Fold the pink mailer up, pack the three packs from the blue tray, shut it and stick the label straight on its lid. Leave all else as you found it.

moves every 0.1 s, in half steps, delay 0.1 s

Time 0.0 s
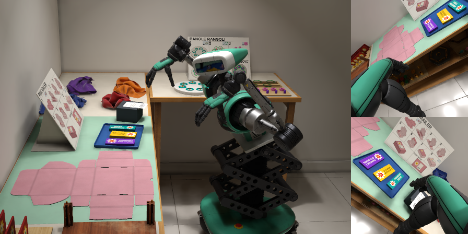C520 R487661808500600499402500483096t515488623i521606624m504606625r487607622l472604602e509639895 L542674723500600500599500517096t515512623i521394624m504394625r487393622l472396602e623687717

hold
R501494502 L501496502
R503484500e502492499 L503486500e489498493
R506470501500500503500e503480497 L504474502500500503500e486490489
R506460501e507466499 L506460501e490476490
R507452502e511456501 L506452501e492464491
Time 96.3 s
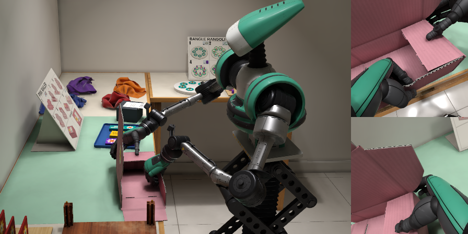C520 R456697689488549414403513521084t516498626i521597626m504597626r487595621l472597606e544663787 L488711665512590543598483508000t515466623i520454624m504454623r488454620l472451609e561675581

R532504515522560481500t499506500e531566446
R528504514521552483500t498493498i500503499m500502500r500505500l500504498
R516504509512532489500t497489497l500504498
R505506505505512495500t496488497i500504499
Rt496492498 L502510500500500498500
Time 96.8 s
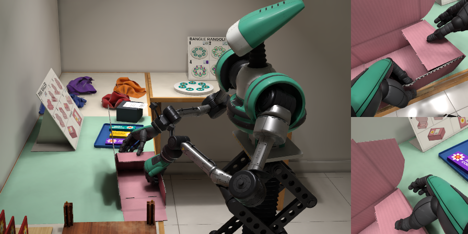C520 R461697693463564433422517560084t517499625i521596626m504598626r487598621l473596606e550676777 L488711665512590543598484508000t515466623i520454624m504454623r488454620l472451609e561675581

hold
R500502500502500500500t497502500i500499500m500499500r500498500l499498501 Lt501467484i499515493m501512492
R508498498507514494500t499511501i500493500m500494500r500492500l500493503 L504510499499500504500t502462479i499519490m501514490r501502500
R516494496515530486500t499516501i500489500m500489500r500487500l500488503 L506512501497500513500t503461478i498519490
R515492494518530479500t499516501i500489500m500489500r500487500l500488502 L506512501497500513500i497517491
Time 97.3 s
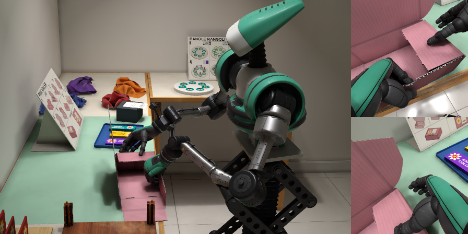C520 R462698694461566436425518564088t516494624i521596626m504597626r487596621l472594608e550677775 L488711665511590543599485507000t515466623i521454624m504454623r488454620l472451609e562675581

R508494492517520478500t499514500i500490499m500489499r500488500l500489500 Lr500502499
R503498493515508478500t499512500i500489500m500488500r500488500l500491499
R500500492513502476500t499512500i500488500m500488500r500490500l500497500 L500512500500498498500
R500502492513498476500t499512500i500495500m500495500r500495500l500497500
R498502490513498476500i500495500m500495500r500497500e458496471 Li497516492r501503499
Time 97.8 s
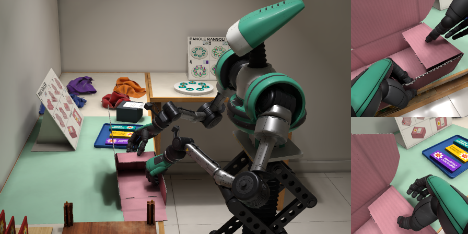C520 R465697692466581452439519577051t517512624i521577626m504578626r487576621l473576609e543682762 L489711665505591542599491508000t515466623i522454624m505454623r488454621l472451609e564675580

R498502490513498476500t499508499i500495499m500497499
R498502490511498475500t500522495i500486497m501492498
R500504490511498475500t502535489i500480495m501489497 Li497518491
R500504490511496477500t501526492i500484496r500493500l500493500
R501504485511496477500t499510498i500487498m500494500r500490500l500490500e463488472
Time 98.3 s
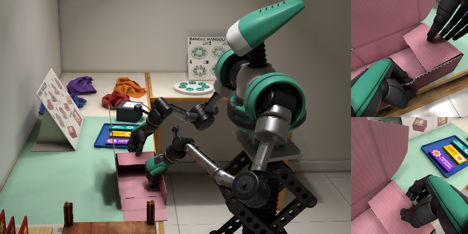C520 R466697691485591462443524578016t519537620i521570625m504566623r487573621l473575609e532681752 L489711665505591542599491508000t515466623i521454624m505454623r488454621l472451609e564675580

R502506481511494475500t497494503i500491499m500499501r500491500l500491500e440462499
R504508483506496480500t496487504i500493499m500500501e446456515 Le498498499
R507512488501500485500t496485504i499493499m500500501e472474513 L500512502
R508518492496502491500t497488502i499494499
R507526494492502494500t498493501 Li497516492
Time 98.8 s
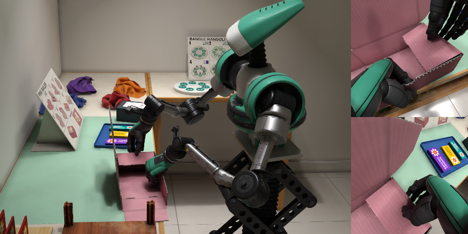C520 R466697690499595468446526580024t517531623i522572626m504567625r487562622l473565609e522674753 L489711665505591542599491508000t515466623i521454624m505455622r488455621l472451609e563674580

R497530497496500493500t499495501m500500499
R489534496506498490500i500494500
R486538493515498494500i500496500
R492546492518498500500
R496550493519498502500t500501500
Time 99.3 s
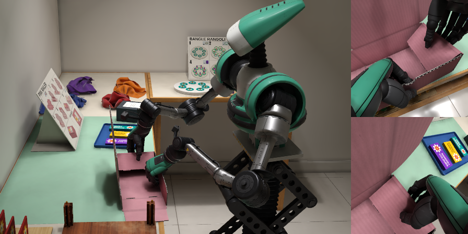C520 R465703690504596473448525582034t515520624i520571626m504567625r487562621l473564609e522674750 L489711665505591542599491508000t515466623i521454624m505454623r488455621l472451609e563674580

R499548494517498502500
R499536496513498501500
hold
R500508498
hold
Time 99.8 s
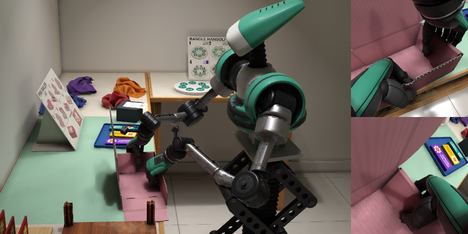C520 R465711690503599483447515583035t516520624i520571626m504567625r487562621l473564609e521675748 L489711665505591542599491508000t515466623i521454624m505454622r488455621l472451609e563674580

hold
R498506498502498502500t500506499i500495499m500499500
R498508500505498503500t501519496i500490498m500496499
R498508502505498503500t501520496i500490498
R497508503505500503500t502517496i500489498m500496499r500499500l500499500 Lt503460478m501513492
R495508503505500503500t501515496i500487497m500496499r500498500l500498500
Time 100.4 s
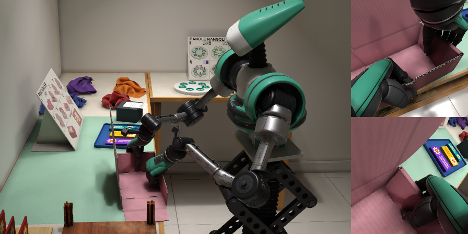C520 R465711690501599486446512583025t516527623i521569625m504564624r487562621l473564609e521675748 L489711665505591542599491508000t515466623i521454624m505454623r488455621l472451609e563674580

R495508505505498505500t501516495i500486497
R495510505505498503500t502518495
R494510508505498503500t502520494m500498500
R492510508t502522494i500487497
R492512510t502523493m500498500
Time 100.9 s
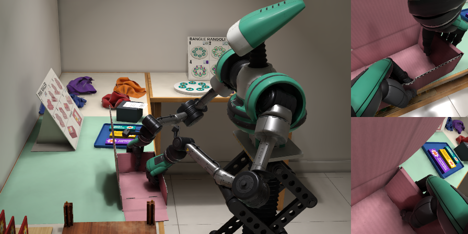C520 R465711691498599490445507583024t516526624i521567625m504562624r487560621l473563609e521675747 L489711665504591542599491508000t515465623i521454624m504454623r488455621l472451609e563674580

Rt502525492i500487496
hold
Rt502527491i500486496
Rt502528490m500498499
Rt502529490i500485496
Rt502530489i499484495m500497499
hold
Rt502532488i499483495 Lt503461478r501504498
hold
Rt503533487i500482494m500496498
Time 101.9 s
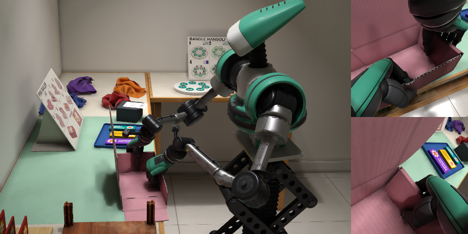C520 R465711691498599490445508583023t516526623i520566626m504561624r487560621l473563609e521675748 L489711665504591542599491508000t516465623i521453624m504454623r488455621l472451609e563675580

Rt503534486i500481494
hold
Rt503536485i500480493
hold
Rt504535484i500480492m501495498
